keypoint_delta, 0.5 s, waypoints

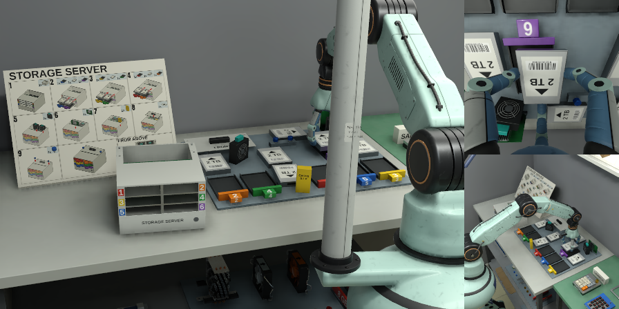R 280 714 1652, -1 100 0, -97 -1 24, 77, tips 0 -46 147, 40 23 147, -40 23 146. Base. Camera 763, 1 43 90, 100 -2 0

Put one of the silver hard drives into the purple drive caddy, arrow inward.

R517513504486500503514500493t500515497i480488495m520489495
